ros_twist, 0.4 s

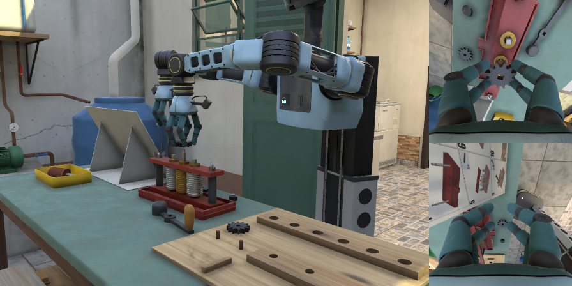R 495 -234 219, 0 1 -100, -92 -39 0, 20, tips 19 -18 131, 19 18 131, -19 18 131, -19 -18 131. L 511 35 191, 0 0 -100, 77 64 0, 32, tips 19 24 130, 19 -24 130, -19 -24 131, -19 25 130. Base. Camera 829 1156 363, -34 -93 -15, -94 35 0

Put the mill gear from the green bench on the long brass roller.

right_twist: {linear: {x: 0.000, y: 0.000, z: 0.000}, angular: {x: 0.00, y: 0.00, z: 0.00}}
right_gripper: {position: 0.021}
right_thumb: {thumb_x: 0.000, thumb_y: 0.000, thumb_z: 0.000}
right_index: {index_x: 0.000, index_y: 0.000, index_z: 0.000}
right_middle: {middle_x: 0.000, middle_y: 0.000, middle_z: 0.000}
right_ring: {ring_x: 0.000, ring_y: 0.000, ring_z: 0.000}
left_twist: {linear: {x: -0.002, y: 0.005, z: -0.046}, angular: {x: 0.00, y: 0.00, z: -0.02}}
left_gripper: {position: 0.017}
left_thumb: {thumb_x: 0.000, thumb_y: 0.000, thumb_z: 0.000}
left_index: {index_x: 0.003, index_y: -0.001, index_z: 0.000}
left_middle: {middle_x: 0.003, middle_y: 0.003, middle_z: -0.003}
left_ring: {ring_x: 0.000, ring_y: 0.000, ring_z: 0.000}
cmd_vel: {linear: {x: 0.000, y: 0.000}, angular: {z: 0.000}}
